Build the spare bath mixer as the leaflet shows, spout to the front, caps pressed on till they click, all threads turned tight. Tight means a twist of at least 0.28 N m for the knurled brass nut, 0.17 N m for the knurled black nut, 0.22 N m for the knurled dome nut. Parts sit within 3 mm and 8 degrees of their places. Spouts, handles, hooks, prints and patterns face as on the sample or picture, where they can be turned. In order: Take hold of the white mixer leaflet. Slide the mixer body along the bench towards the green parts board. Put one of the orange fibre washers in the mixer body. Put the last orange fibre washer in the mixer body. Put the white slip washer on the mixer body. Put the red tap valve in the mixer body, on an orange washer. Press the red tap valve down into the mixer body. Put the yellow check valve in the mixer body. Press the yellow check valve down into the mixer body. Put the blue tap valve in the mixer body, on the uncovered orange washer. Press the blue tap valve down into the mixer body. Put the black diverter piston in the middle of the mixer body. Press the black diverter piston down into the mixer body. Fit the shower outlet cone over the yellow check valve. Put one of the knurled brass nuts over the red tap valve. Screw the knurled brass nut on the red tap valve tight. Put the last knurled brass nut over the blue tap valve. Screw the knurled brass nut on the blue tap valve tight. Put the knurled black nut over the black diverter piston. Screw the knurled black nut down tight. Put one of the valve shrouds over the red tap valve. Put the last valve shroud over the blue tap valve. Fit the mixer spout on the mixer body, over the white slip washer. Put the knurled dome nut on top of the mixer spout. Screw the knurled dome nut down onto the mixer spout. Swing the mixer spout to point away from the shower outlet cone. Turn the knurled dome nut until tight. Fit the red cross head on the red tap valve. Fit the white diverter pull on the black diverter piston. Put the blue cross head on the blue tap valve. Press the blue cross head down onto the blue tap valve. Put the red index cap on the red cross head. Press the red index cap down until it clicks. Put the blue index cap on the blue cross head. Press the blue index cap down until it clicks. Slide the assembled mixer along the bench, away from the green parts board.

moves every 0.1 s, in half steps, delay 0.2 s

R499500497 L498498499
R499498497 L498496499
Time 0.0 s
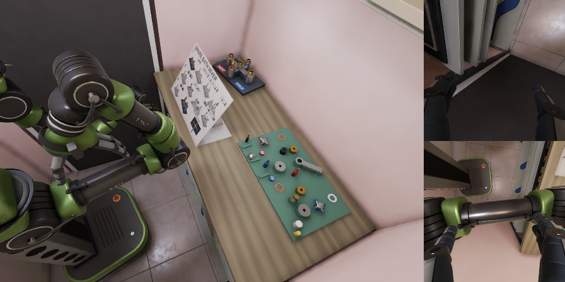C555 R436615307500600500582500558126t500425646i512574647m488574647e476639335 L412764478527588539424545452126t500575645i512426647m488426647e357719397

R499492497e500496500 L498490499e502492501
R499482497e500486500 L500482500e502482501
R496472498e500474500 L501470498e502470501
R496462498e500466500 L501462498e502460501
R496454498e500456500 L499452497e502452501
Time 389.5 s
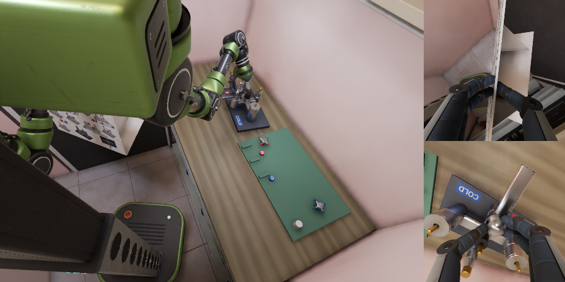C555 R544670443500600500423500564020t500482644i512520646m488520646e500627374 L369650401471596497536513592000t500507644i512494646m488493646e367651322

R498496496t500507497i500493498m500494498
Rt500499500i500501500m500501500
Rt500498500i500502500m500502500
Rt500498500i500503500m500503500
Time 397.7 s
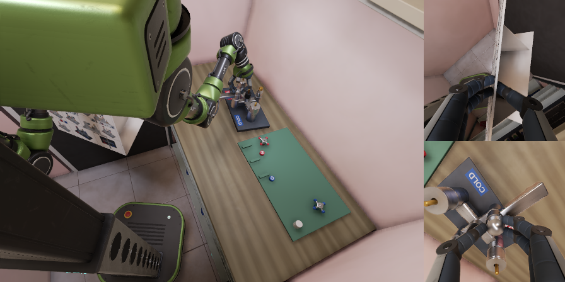C555 R545669444500600500404500528023t500480645i512521646m488520646e497631370 L369650401471596497536513592000t500507644i512494646m488493646e367651322

Rt500522490i500482493m500482493
Rt500520491i500483494m500483494
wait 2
R498496499500508500500
R497496498500518500500
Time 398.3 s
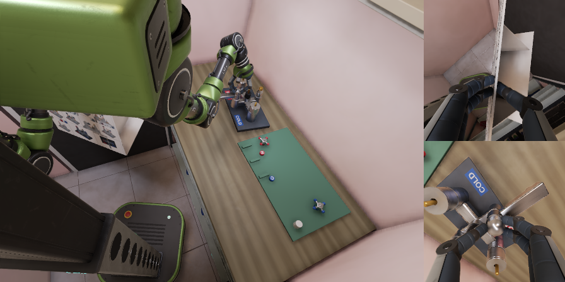C555 R545669444500600500404500528022t500481644i512520646m488519646e497631370 L369650401471596497536513592000t500507644i512494646m488493646e367651322

R497496498500526500500
R497496498500528500500t500521491i500482494m500482494
R497496498500520500500t500524488i500480492m500480492
Rt500527487i500478491m500478491
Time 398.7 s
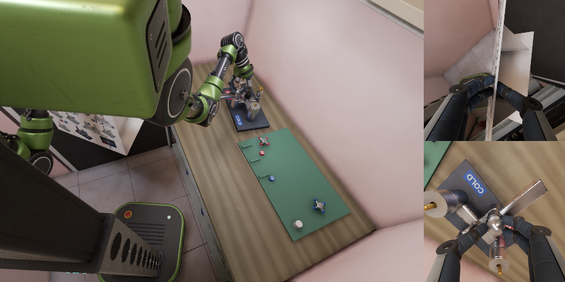C555 R545670444500600500407500537021t500481644i512520646m488519646e498630371 L369650401471596497536513592000t500507644i512494646m488493646e367651322

Rt500528485i500477490m500477490
Rt500528486
Ri500478491
hold
Rt500515494i500488496m500488496
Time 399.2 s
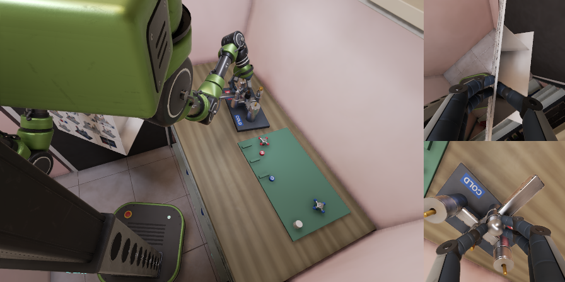C555 R545670444500600500410500543020t500481644i512519646m488519646e498629372 L369650401471596497536513592000t500507644i512494646m488493646e367651322

Rt500500499i500499500m500499500
Rt500499500i500501500m500501500
Rt500498500i500503500m500503500
Rt500498500i500504500m500504500
Rt500496500i500505500m500505500
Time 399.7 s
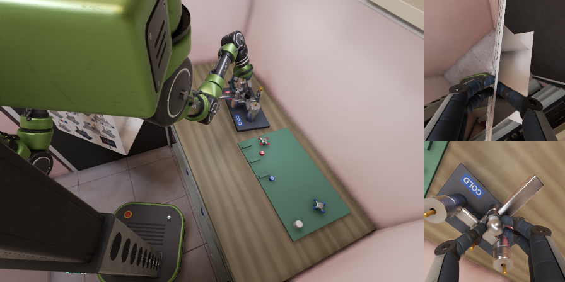C555 R544669444500600500410500543025t500478645i512520646m488520646e498629372 L369650401471596497536513592000t500507644i512494646m488493646e367651322

Rt500495500m500504500
Ri500503500m500503500
hold
hold
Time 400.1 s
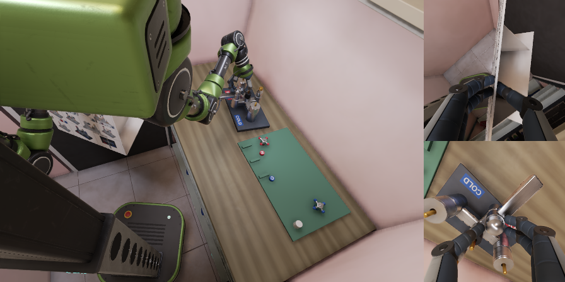C555 R544669444500600500410500543034t500474645i512525646m488525646e498629372 L369650401471596497536513592000t500507644i512494646m488493646e367651322

R500484497t500499500
R501456496
R514440481504496498500t500496500i500504500m500504500
R538444454508488496500
R561464423511480495500t500497500
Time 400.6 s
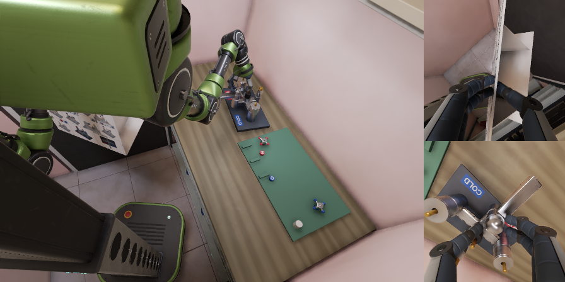C555 R544667444500600500410500543037t500472645i512526646m488526646e498629372 L369650401471596497536513592000t500507644i512494646m488493646e367651322

R576484402514476495500t500499501
R578500391514472495500
R577510386516472494500
R570524385516470494500
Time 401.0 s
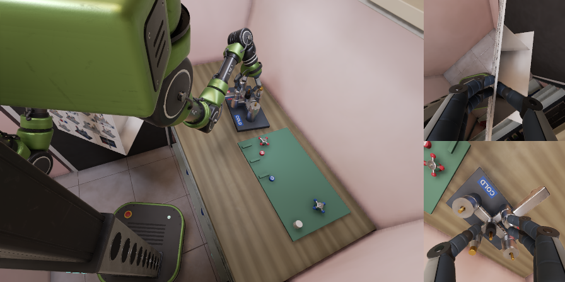C555 R554660433502600507406500533045t500468645i512530646m488530646e501636360 L369650401471596497536513592000t500507644i512494646m488493646e367651322

R562540387515472496500
R554556391515474496500
R547568393514474498500
R543576396514476498500
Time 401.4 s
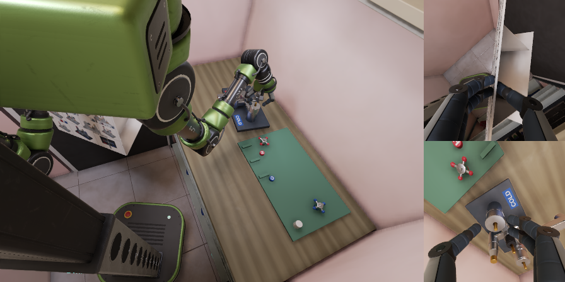C555 R565664416502599515402500519045t500468646i512530646m488530646e500642347 L369650401471596497536513592000t500507644i512494646m488493646e367651322

R539580398514476498500
R532576407514478498500
R523566423511482498500
R514552446508488499500
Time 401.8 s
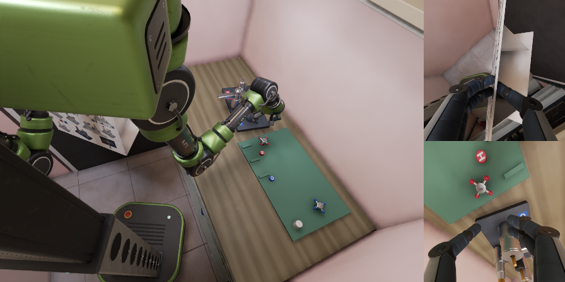C555 R574677397500597524400500503045t500468646i512530646m488530646e493649329 L369650401471596497536513592000t500507644i512494646m488493646e367651322

R507538470
R503526485
hold
R498504496500500500500
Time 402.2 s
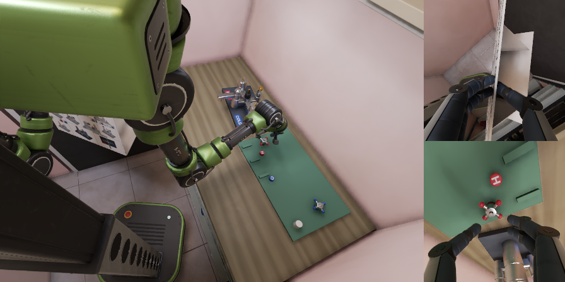C555 R576686389499596528400500496045t500468646i512530646m488530646e490650324 L369650401471596497536513592000t500507644i512494646m488493646e367651322

hold
hold
hold
hold
